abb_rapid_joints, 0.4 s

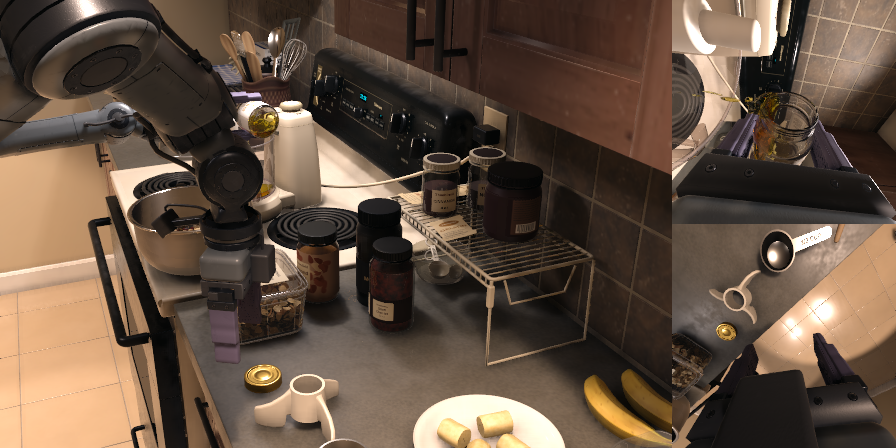R joints 133 26 -132 117 -55 25 -153, 435 -153 200, 0 0 -100, -54 -84 0, 78. L joints 14 62 -8 79 -9 11 -30, 672 577 254, 99 -13 -1, 1 -2 100, 69. Torso joints 570. Base. Camera 259 -922 688, 34 85 -41, 93 -37 -1
T_ROB_R: MoveAbsJ [132.5,25.6,-132.1,117.1,-54.8,24.7,-152.6], vmax, fine, tool0;
T_ROB_R: g_MoveTo 78.3;
T_ROB_L: MoveAbsJ [14.2,62.2,-7.8,78.9,-9.0,11.1,-30.0], vmax, fine, tool0;
T_ROB_L: g_MoveTo 68.7;
Set_torso [570.1];
Set_base [0.0,0.0,0.0];

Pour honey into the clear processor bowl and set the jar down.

T_ROB_L: MoveAbsJ [18.9,69.5,-16.3,83.0,-11.7,2.8,-45.6], vmax, fine, tool0;
T_ROB_L: g_MoveTo 58.9;
